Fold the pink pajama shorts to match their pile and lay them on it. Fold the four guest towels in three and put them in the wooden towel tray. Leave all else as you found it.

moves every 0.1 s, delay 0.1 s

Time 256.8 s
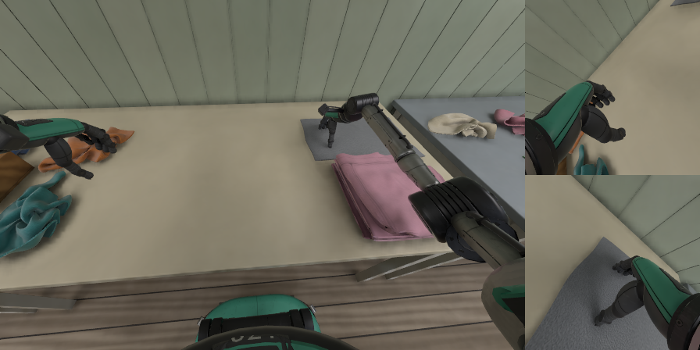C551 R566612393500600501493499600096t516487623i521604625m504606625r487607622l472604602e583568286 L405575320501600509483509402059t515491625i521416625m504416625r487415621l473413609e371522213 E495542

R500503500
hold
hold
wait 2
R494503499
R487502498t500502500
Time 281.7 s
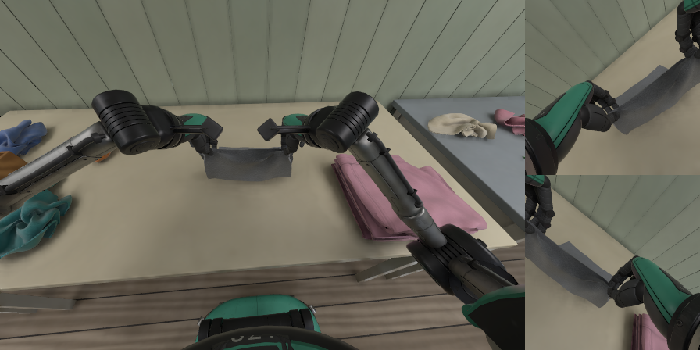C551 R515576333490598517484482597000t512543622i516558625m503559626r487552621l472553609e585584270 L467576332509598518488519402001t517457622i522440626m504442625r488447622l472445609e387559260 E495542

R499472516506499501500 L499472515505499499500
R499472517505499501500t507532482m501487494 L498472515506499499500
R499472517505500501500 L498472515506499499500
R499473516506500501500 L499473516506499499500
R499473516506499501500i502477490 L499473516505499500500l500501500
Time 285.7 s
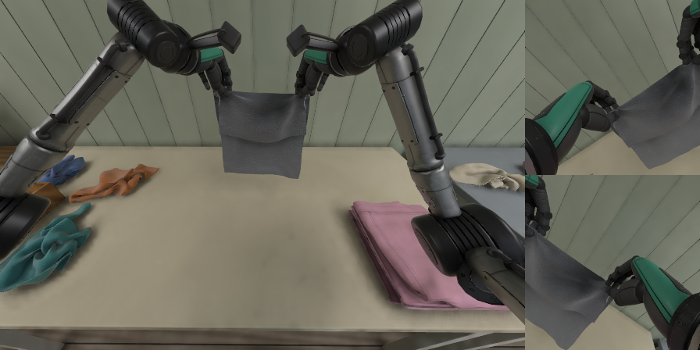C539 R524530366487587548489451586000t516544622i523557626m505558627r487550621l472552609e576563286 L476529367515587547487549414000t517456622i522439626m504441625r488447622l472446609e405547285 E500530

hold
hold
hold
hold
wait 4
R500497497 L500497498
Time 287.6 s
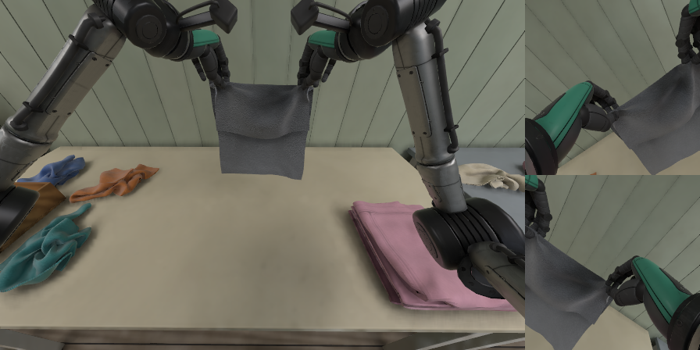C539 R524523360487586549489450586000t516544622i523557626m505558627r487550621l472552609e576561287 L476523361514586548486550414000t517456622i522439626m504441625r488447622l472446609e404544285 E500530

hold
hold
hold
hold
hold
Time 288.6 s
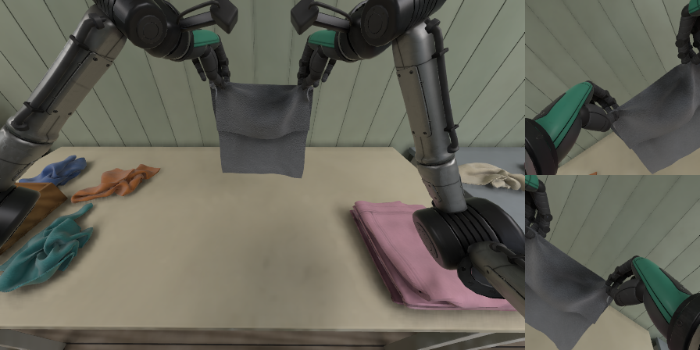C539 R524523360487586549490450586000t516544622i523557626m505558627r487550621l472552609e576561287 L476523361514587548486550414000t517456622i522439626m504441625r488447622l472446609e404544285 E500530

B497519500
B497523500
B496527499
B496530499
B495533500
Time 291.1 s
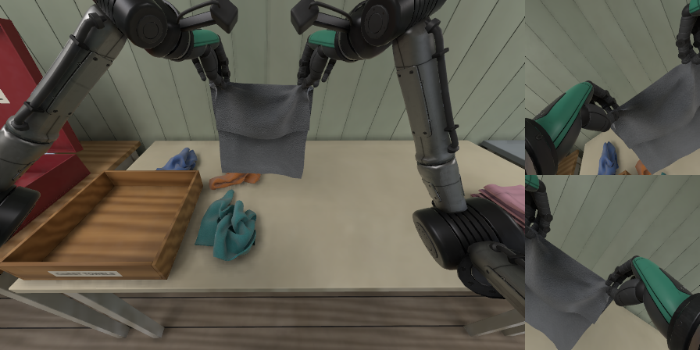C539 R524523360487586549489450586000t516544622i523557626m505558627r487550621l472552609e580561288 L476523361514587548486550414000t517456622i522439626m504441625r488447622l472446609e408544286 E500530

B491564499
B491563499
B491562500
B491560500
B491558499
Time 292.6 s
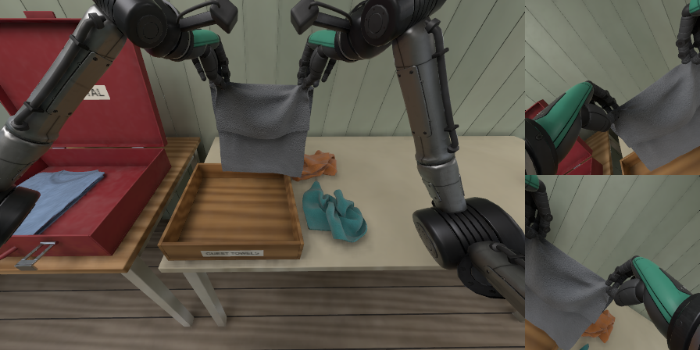C539 R524523360487586549489450586000t516544622i523557626m503558626r487550621l472552609e578561288 L476523361514587548486550414000t517456622i522439626m504441625r488447622l472446609e406544286 E500530

B496529500
B496525500
B497521500
B497518500
B498514500
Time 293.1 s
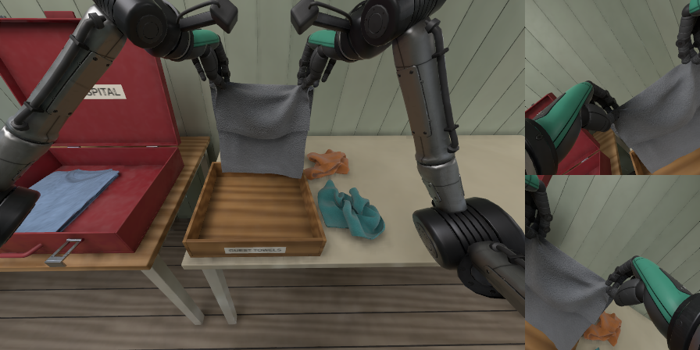C539 R524523360487586549489450586000t516544622i523557626m503558626r487550621l472552609e578561288 L476523361514586548487550414000t517456622i522439626m504441625r488447622l472446609e405544286 E500530

B499510500
B499506500
hold
hold
hold
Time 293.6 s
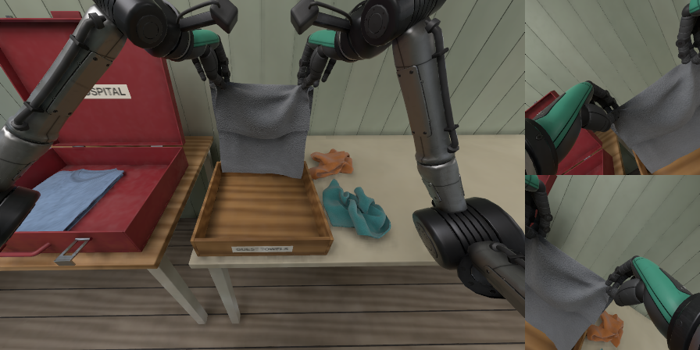C539 R524523360487586549489450586000t516544622i523557626m503558626r487550621l472552609e576561287 L476523361514587548486550414000t517456622i522439626m504441625r488447622l472446609e404544285 E500530

hold
hold
hold
hold
hold
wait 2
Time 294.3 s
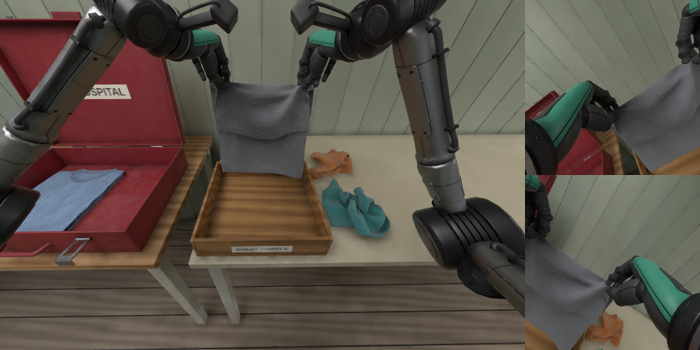C539 R524523360487586549489450586000t516544622i523557626m503558626r487550621l472552609e576561287 L476523361514587548486550414000t517456622i522439626m504441625r488447622l472446609e404544285 E500530

hold
E500505
E500512
E500514
hold
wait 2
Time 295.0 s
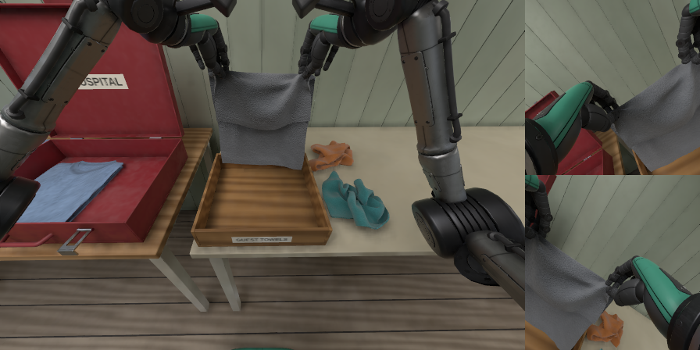C541 R524522361487586549489450586000t516544622i523557626m503558626r487550621l472552609e576560288 L476522362514587548486550414000t517456622i522439626m504441625r488447622l472446609e404543286 E500533

hold
hold
hold
hold
R500500499 L500500499
R500504495 L500504494
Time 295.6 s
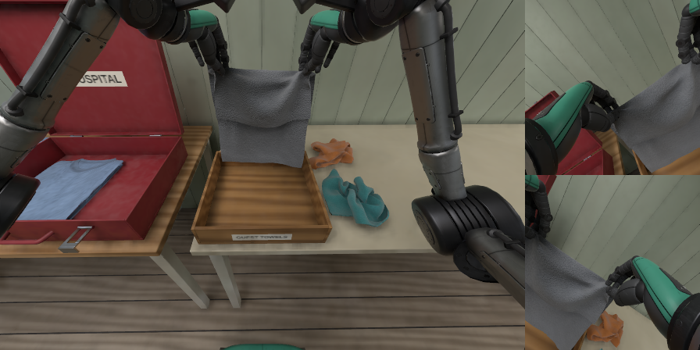C542 R524522361487586549489450586000t516544622i523557626m503558626r487550621l472552609e576559288 L476522362514587548486550414000t517456622i522439626m504441625r488447622l472446609e404543286 E500533

R500509490 L500510489
R499514487499500500500 L499516485499499500500
R499518485499499500500 L499520484
R499520487498499500500 L499521486
R499521490 L499522489499500500500
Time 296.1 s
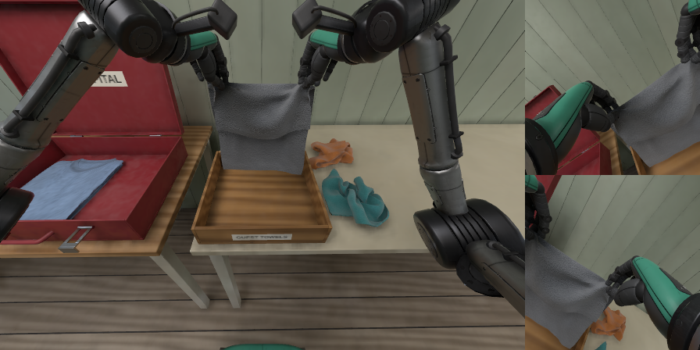C542 R523529355486587548489451586000t516544622i523557626m503558626r487550621l472552609e578564285 L476529355514587548487549414000t517456622i522439626m504441625r488447622l472446609e401546283 E500533

R499521494498499499500 L500522492498499500500
R499521496 L500522495
R500521498 L500521498498500501500
R500521501498500500500 L500522501498500501500
R500521506 L500522506498500500500
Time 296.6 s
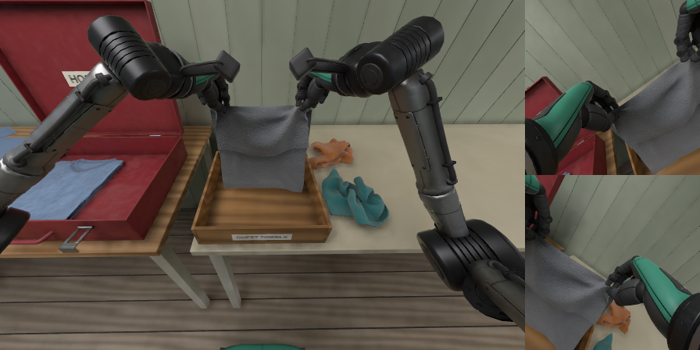C542 R523540352487588546488453587000t516544622i523557626m503558626r487550621l472552609e581572280 L476541352513588545488547412000t517456622i522439626m504441625r488447622l472446609e398552279 E500533

R500522510498500500500 L500522510498500500500e499506497
R500522513498500500500 L499521513498500500500e500504498
R500521514498500499500 L499520514498500500500
R499519514498500499500 L500520514
R499519514 L500519514499500500500
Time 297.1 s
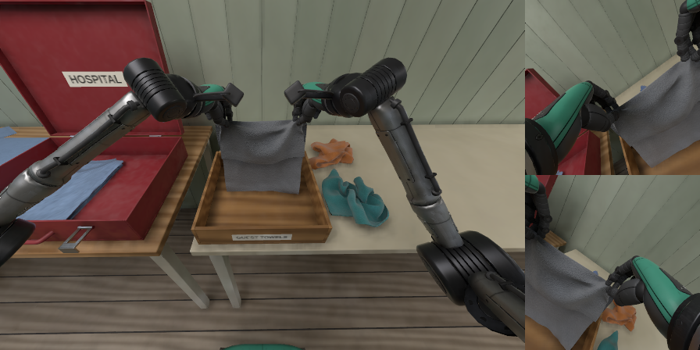C542 R523552358487590542487456589000t516544622i523557626m503558626r487550621l472552609e581576277 L476553358513590542487543411000t517456622i522439626m504441625r488447622l472446609e398556278 E500533

R500518515 L500518515
R500518516499500500500 L500517516499499500500
R500517517 L500517517
R500517518 L500517518499500500500
R500516519499500500500 L500516519
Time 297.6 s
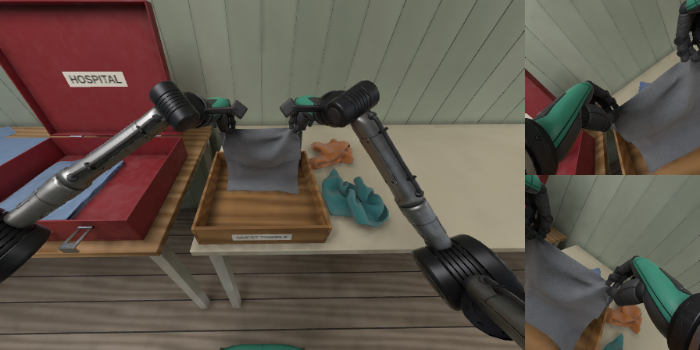C542 R523561367487591540487458590000t516544622i523557626m503558626r487550621l472552609e580578276 L476562367513591540488542410001t517456622i522439626m504441625r488447622l472446609e400559279 E500533

R500514519 L500515519
R500510515 L499511515500500500500
R500507510 L499507511
R500503505 L500503505500500500500
hold
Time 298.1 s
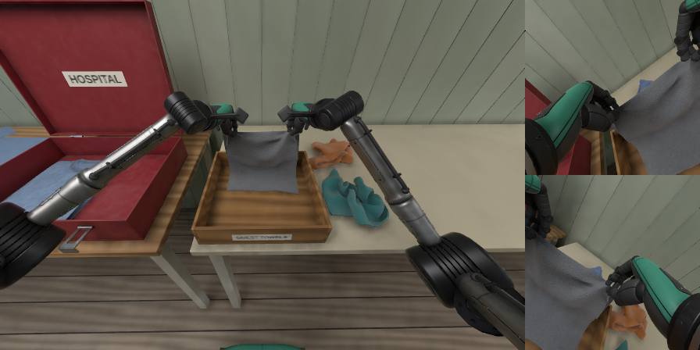C542 R523568375487591539487459590000t516544622i523557626m503558626r487550621l472552609e578578277 L476569375513591539487541410001t517456622i522439626m504441625r488447622l472446609e404561280 E500533

hold
hold
R500500500
L500499500
hold
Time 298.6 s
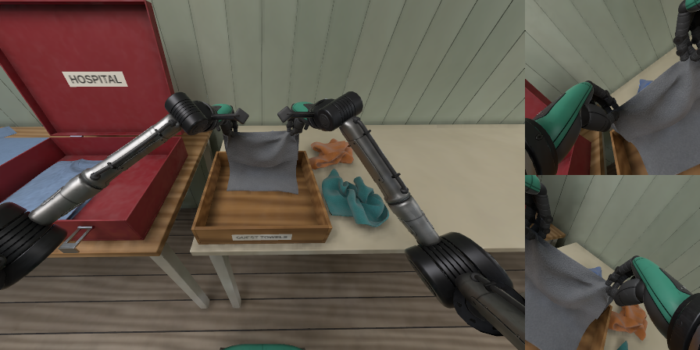C542 R523568375487591539487459590000t516544622i523557626m503558626r487550621l472552609e577578277 L476569375513591539487541410001t517456622i522439626m504441625r488447622l472446609e404561280 E500533

hold
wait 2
R500501506 L500501507
R499503514499500500500 L499503514
R499505520 L499505520499500500500
R499507523499500500500 L499507523e510495509
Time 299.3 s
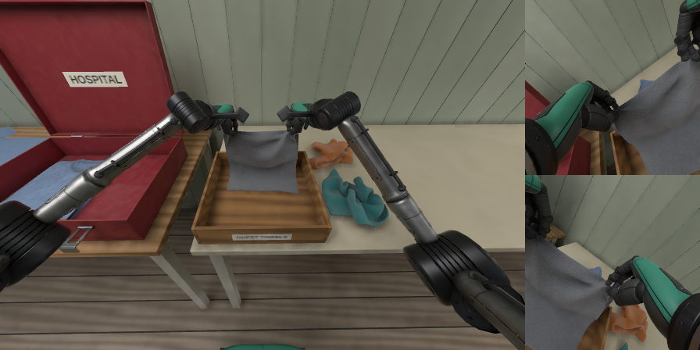C542 R523568378487591539487460591000t516544622i523557626m503558626r487550621l472552609e576577278 L476569378513591539487541410001t517456622i522439626m504441625r488447622l472446609e405561282 E500533

R499509522 L499508522499500500500
R499510518499500500500 L498509518
R500510514 L499510514499499500500
R499511511 L499510511
R499511509499500500500 L500511508
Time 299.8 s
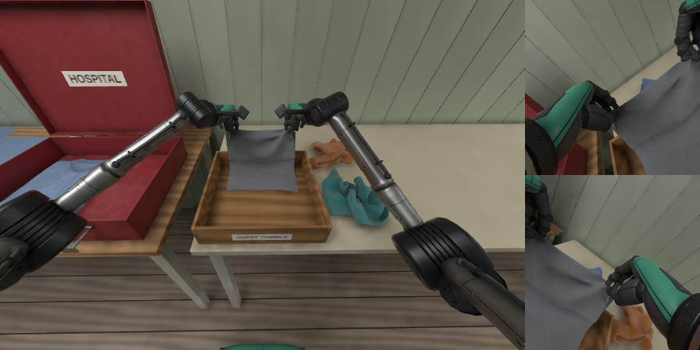C542 R523573388487592537487462591000t516544622i523557626m503558626r487550621l472552609e572574282 L475574388512592537487538409001t517456622i522440626m504441625r488447622l472446609e411560285 E500533

R500512506 L500512506500500500500
R500514501 L500513502
R500516497 L499514498
R500516494 L500514494
R500517492 L500514491
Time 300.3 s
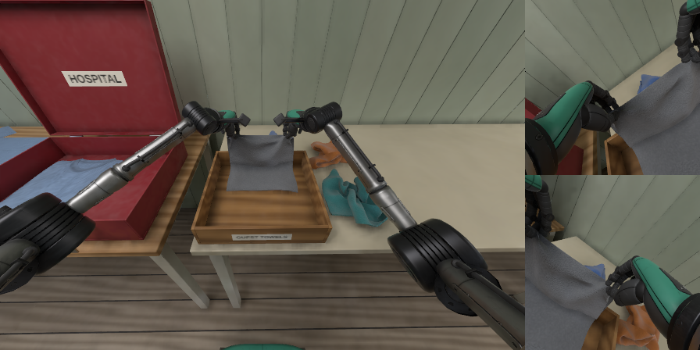C542 R522580390487593536487463592000t516544622i523557626m503558626r487550621l472552609e570575281 L475581390512592536488538408001t517456622i522440626m504441625r488447622l472446609e412562285 E500533

R500516490 L500515489
R500515489501501500500e508510489 L500514489501500500500
R500514487502500500500 L500514488
R501513486502500500500 L500513486502500500500
R501510488 L500510488
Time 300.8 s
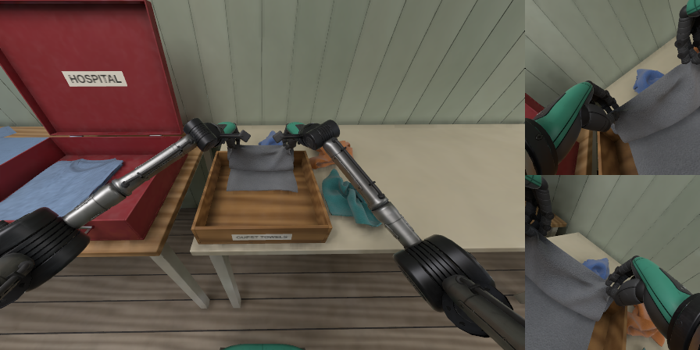C542 R522589385488592538487461591000t516544622i523557626m503558626r487550621l472552609e574581276 L475589385512592537488539409001t517456622i522440626m504441625r488447622l472446609e409566281 E500533

R500506491501500500500 L500506491501500500500
L500503496
hold
hold
hold
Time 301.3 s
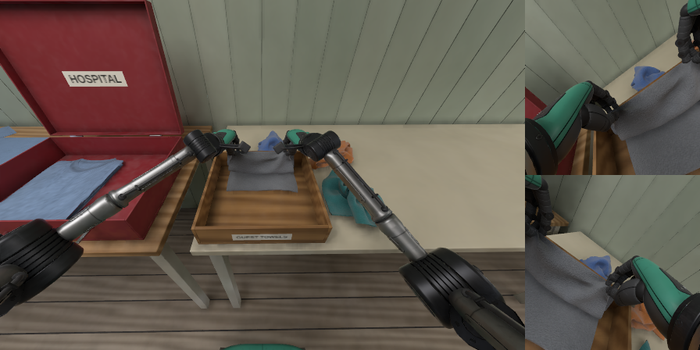C542 R522592381488591539487460591000t516544622i523557626m503558626r487550621l472552609e575584272 L475592381512591539488541409001t517456622i522440626m504441625r488447622l472446609e407569278 E500533

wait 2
R500502496 L500501496
R500505492501500501500 L500504492501500500500
R501508488 L500508488e492503493
R501509486501500500500 L501509486501500500500
R500510485501500500500 L500510485502500500500
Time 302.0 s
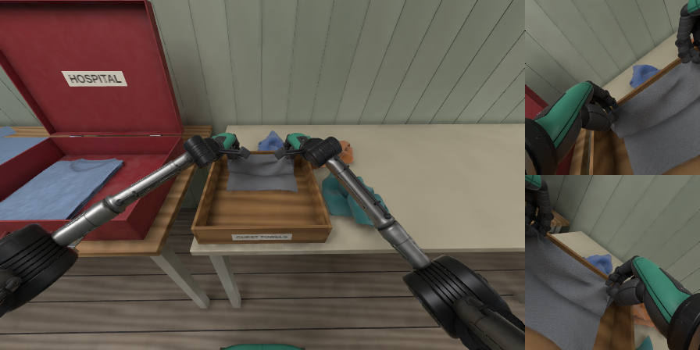C542 R522594378487591540487459590000t516544622i523557626m503558626r487550621l472552609e577586270 L475594377512591540488541410001t517456622i522440626m504441625r488447622l472446609e406570277 E500533

R500511485502500500500 L500511485
R500511485 L500512485501500499500
R500511485501500501500 L501511485501500499500
R500511486501500501500 L501511486501500500500
R501512486501500500500 L500512486501500500500
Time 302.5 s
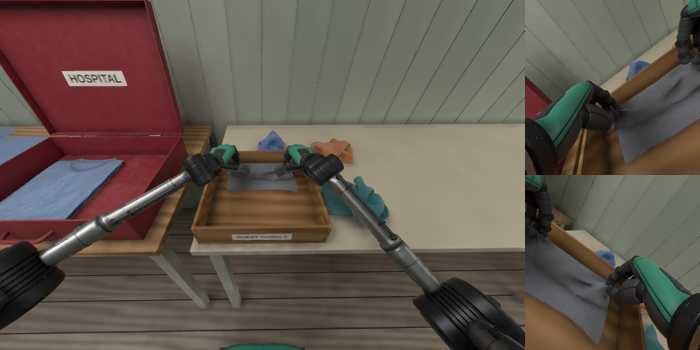C542 R522600370486590542487456589000t516544622i523557626m503558626r487550621l472552609e579591262 L475600370513590543488544411001t517456622i522439626m504441625r488447622l472446609e402574271 E500533

R500512486501500500500 L500513486501500500500
R500513486501500500500 L500512486502500500500
R500513486502500500500 L500512486
R500512487 L500512487501500500500
R500509490 L500510490
